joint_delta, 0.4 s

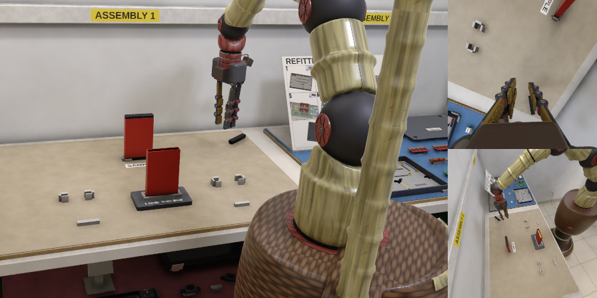R joints 52 41 20 67 1 53 -124, 473 -564 123, 0 2 -100, 95 -32 0, 30. Torso joints 249. Base. Camera -62 896 705, 31 -86 -40, -92 -37 8

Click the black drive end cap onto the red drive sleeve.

R540637448358496551409500 B500500500
